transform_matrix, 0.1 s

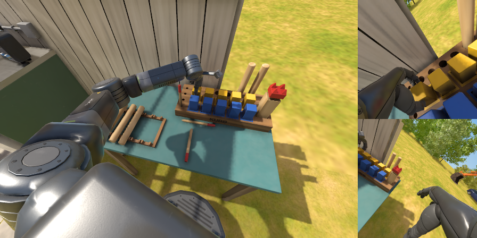R 419 -332 332, 17 5 -98, 95 25 17, 96, tips 15 -12 123, 23 106 124, 6 106 125, -10 40 67, -21 39 60. L 609 250 114, 1 0 -100, -97 -26 -1, 39, tips 14 -18 124, 23 -72 125, 6 -73 125, -10 -43 56, -22 -42 51. Base. Head 31 50. Camera 91 38 601, 50 33 -80, 51 -86 -4
right matrix: -0.253 0.953 0.168 0.419 0.967 0.249 0.048 -0.332 0.004 0.175 -0.985 0.332; gripper: 0.096; thumb: 0.015 -0.012 0.123; index: 0.023 0.106 0.124; middle: 0.006 0.106 0.125; ring: -0.010 0.040 0.067; little: -0.021 0.039 0.060
left matrix: 0.257 -0.966 0.007 0.609 -0.966 -0.257 0.005 0.250 -0.003 -0.008 -1.000 0.114; gripper: 0.039; thumb: 0.014 -0.018 0.124; index: 0.023 -0.072 0.125; middle: 0.006 -0.073 0.125; ring: -0.010 -0.043 0.056; little: -0.022 -0.042 0.051
base: 0.000 0.000 0.000
head: 0.534 0.876

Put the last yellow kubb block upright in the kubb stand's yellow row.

right matrix: -0.253 0.953 0.169 0.419 0.967 0.249 0.049 -0.332 0.004 0.176 -0.984 0.332; middle: 0.005 0.106 0.125
left matrix: 0.257 -0.966 0.007 0.609 -0.966 -0.257 0.005 0.249 -0.003 -0.008 -1.000 0.114; gripper: 0.025; thumb: 0.016 -0.041 0.119; index: 0.022 -0.061 0.122; middle: 0.005 -0.061 0.122; ring: -0.011 -0.043 0.056; little: -0.021 -0.041 0.051
